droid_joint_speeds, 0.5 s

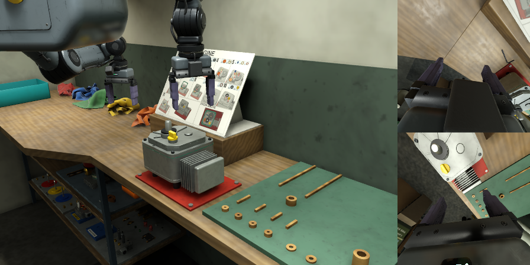R joints 100 39 -114 134 -72 -7 -34, 325 -166 280, 1 0 -100, 60 -80 0, 87. L joints 41 -7 26 58 -80 -112 63, 590 229 193, 0 0 -100, 0 -100 0, 94. Torso joints 658. Base. Camera -513 -499 521, 88 34 -34, 34 -94 -4

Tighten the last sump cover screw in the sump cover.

[0.08, -0.02, -0.02, 0.10, 0.01, 0.02, 0.26, 0.00, 0.00, 0.00, -0.01, 0.00, 0.00, 0.01, 0.01, 0.00, 0.001, 0.000, 0.000, 0.000]
